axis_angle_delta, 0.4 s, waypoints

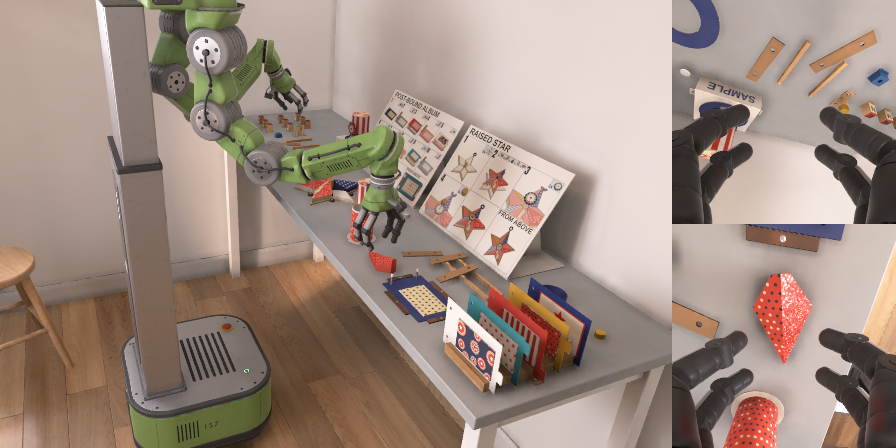R 408 -467 65, 1 0 -100, -98 -18 -1, 57, tips 18 -37 146, 18 36 146, -18 35 146, -18 -36 147. L 496 380 185, 52 23 -82, -45 89 -4, 56, tips 18 36 147, 18 -36 147, -18 -35 147, -18 36 147. Base. Camera -256 -1632 763, 38 81 -44, 91 -41 4

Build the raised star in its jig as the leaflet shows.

right position: 0.2 0.0 -4.8; rotation: 0.17 0.85 -0.50 0.6; gripper: 5.7; thumb: 0.0 0.0 0.0; index: 0.0 0.0 0.0; middle: 0.0 0.0 0.0; ring: 0.0 0.1 0.0
left position: -0.1 0.1 0.0; rotation: -0.72 -0.33 0.61 0.1; gripper: 5.6; index: 0.0 0.0 0.0; middle: 0.0 0.1 0.0; ring: 0.0 0.0 0.0
